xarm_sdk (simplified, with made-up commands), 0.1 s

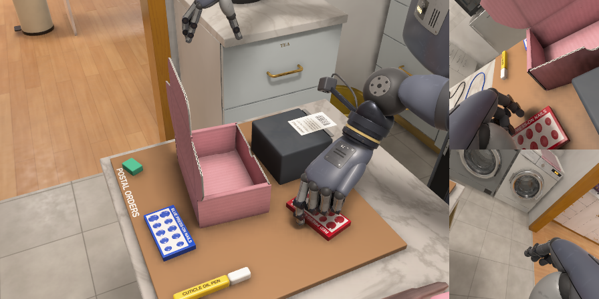R 592 -71 147, 0 0 -100, 100 0 0, 96, tips 15 -12 123, 21 106 124, 4 106 125, -13 107 122, -28 104 102. L 431 385 35, 0 0 -100, -82 -57 0, 47, tips 15 -4 125, 15 -89 125, 6 -44 74, -10 -40 66, -21 -39 59. Base. Camera 607 882 574, -3 -78 -63, -100 5 -2
right.set_servo_cartesian([591.6, -71.1, 147.4, -180.0, 0.0, 90.0])
right.set_gripper_position(850)
right.move_thumb(15.0, -12.1, 123.1)
right.move_index(21.1, 105.6, 124.2)
right.move_middle(4.0, 106.3, 125.3)
right.move_ring(-12.5, 106.7, 121.6)
right.move_little(-28.2, 104.4, 102.2)
left.set_servo_cartesian([431.4, 384.6, 34.9, 179.8, 0.0, -55.3])
left.set_gripper_position(416)
left.move_thumb(14.8, -4.2, 124.6)
left.move_index(14.6, -88.8, 125.4)
left.move_middle(6.1, -43.5, 74.1)
left.move_ring(-10.2, -39.9, 65.9)
left.move_little(-21.3, -38.6, 59.2)
base.move(0.0, 0.0, 0.0)

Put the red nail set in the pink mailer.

right.set_servo_cartesian([591.5, -71.1, 147.4, -180.0, 0.0, 90.0])
right.move_thumb(14.9, -12.0, 123.1)
left.set_servo_cartesian([431.5, 384.8, 25.7, 179.9, -0.1, -55.3])
left.set_gripper_position(415)
left.move_thumb(14.8, -4.3, 124.6)
left.move_index(14.7, -89.0, 125.3)
left.move_ring(-10.4, -40.0, 65.8)
left.move_little(-20.9, -38.7, 59.2)
